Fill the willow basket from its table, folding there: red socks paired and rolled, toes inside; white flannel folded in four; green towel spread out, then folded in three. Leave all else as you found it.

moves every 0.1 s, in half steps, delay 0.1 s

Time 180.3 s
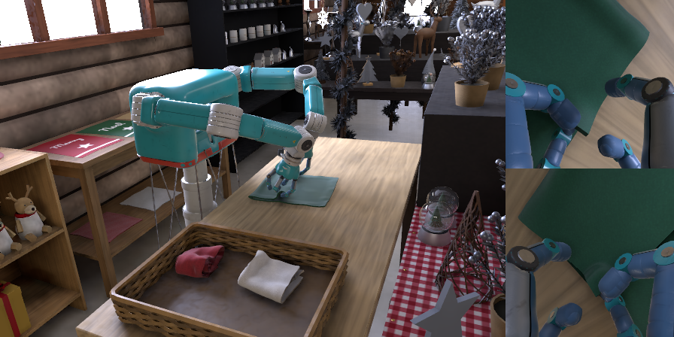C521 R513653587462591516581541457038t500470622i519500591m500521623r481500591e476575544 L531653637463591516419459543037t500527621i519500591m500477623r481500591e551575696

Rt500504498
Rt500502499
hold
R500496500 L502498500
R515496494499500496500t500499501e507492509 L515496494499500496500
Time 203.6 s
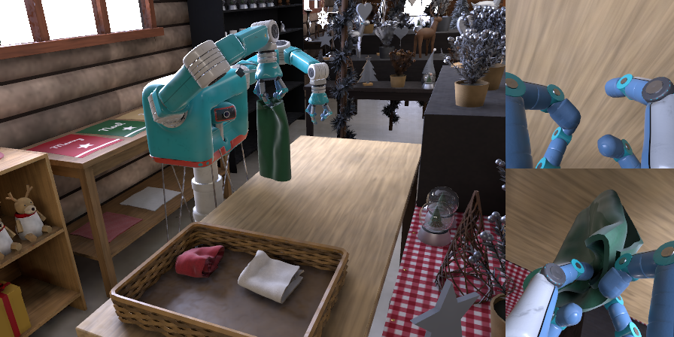C521 R510573572504599488571505570007t500495621i519500591m500516623r481500591e465532521 L566623702500600500569500572037t500527620i519500591m500477623r481500591e530553765

R487500393491526493500
R487498393491526493500m500487494
R487498393491526493500
R487498397491526491500
R487498395493526491500m500487494
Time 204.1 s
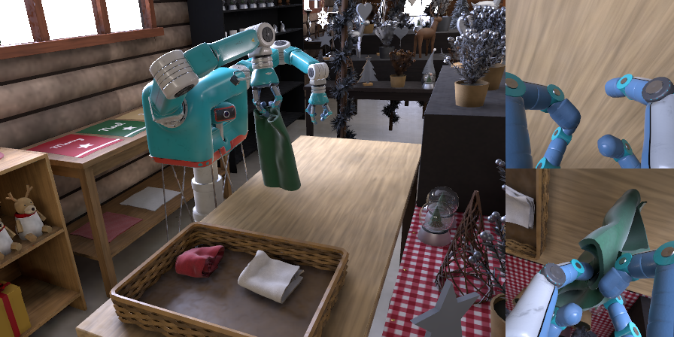C521 R507574542507598479587504550007t500495621i519500591m500515623r481500591e447537511 L566623702500600500569500572037t500527620i519500591m500477623r481500591e530554765

R487498395493526491500
R487498395493526491500e441510486
R488498397491526491500m500486493e449506491
R488496399492526489500
R488498399494524489500
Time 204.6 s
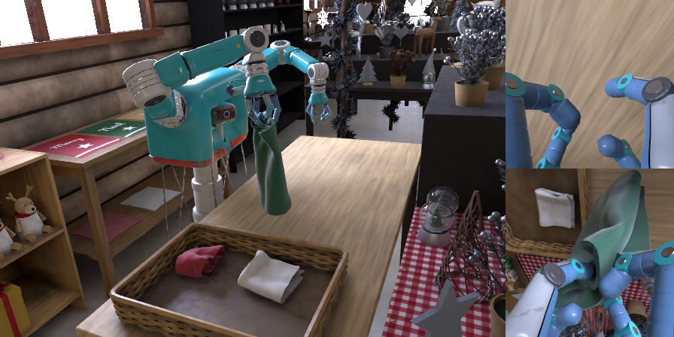C521 R504574514509595471596499527006t500495622i519500591m500515623r481500591e432540507 L566623702500600500569500572037t500527620i519500591m500477623r481500591e530554765

R487498397494524489500
R486498399494524487500
R488496401494524487500
R488496399494524487500
R488498399494522487500
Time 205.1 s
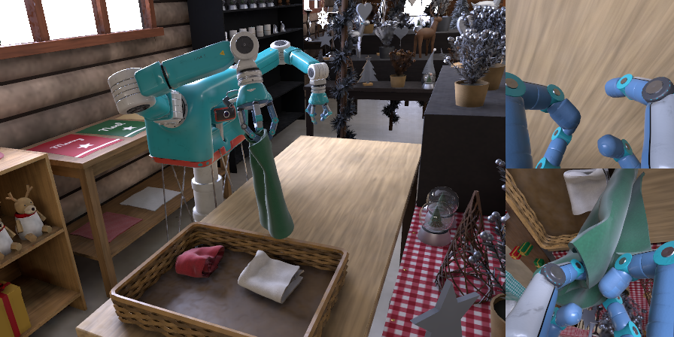C521 R501574485512592464599489505006t500495622i519500591m500515623r481500591e424544505 L566623702500600500569500572037t500527620i519500591m500477623r481500591e530554765

R488498399494522487500
R488498399494524487500
R488498399494524487500
R488498401494522485500
R488498401494522485500
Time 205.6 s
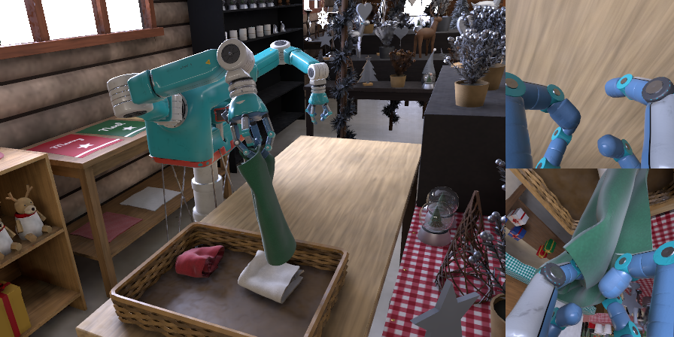C521 R498574457515589456596476484006t500495622i519500591m500514623r481500591e424546505 L566623702500600500569500572037t500527620i519500591m500477623r481500591e530554765

R486498401494522485500
R488502403496522485500
R488520417500518488500m500487493
R487540435503514492500
R489556464508508497500e519514497
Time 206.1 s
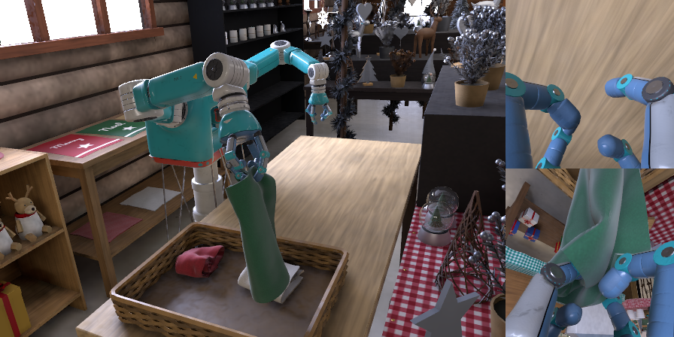C521 R494579433516587453588466468006t500495622i519500591m500514623r481500591e431550503 L566623702500600500569500572037t500527620i519500591m500477623r481500591e530554765

R490562488512504502500
R492560501512502504500
R489562505514500504500
R483562508514500502500
R474562512514500502500
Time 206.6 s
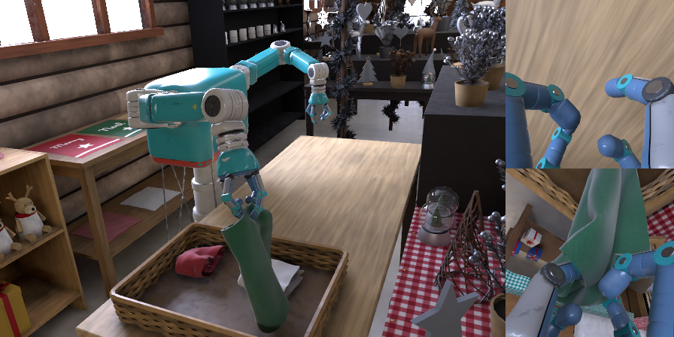C521 R491598432513592463589473463006t500495622i519500591m500514622r481500591e432555502 L566623702500600500569500572037t500527620i519500591m500477623r481500591e530554765

R461556517516498502500
R455552520516498500500
R452550521516500498500m500487494
R450550521516500498500
R450552521514498500500
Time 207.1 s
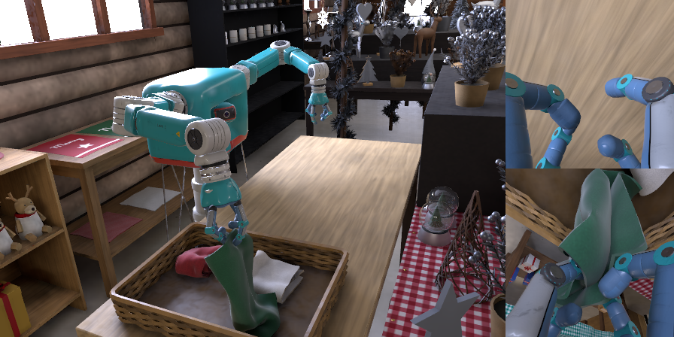C521 R478615438513597479589479459005t500494622i519500591m500513622r481500591e422558502 L566623702500600500569500572037t500527620i519500591m500477623r481500591e530554765

R450552523514498500500m500487493
R450550523516498498500
R450550521516500498500m500487493
R455548520514500500500
R457544520510498501500
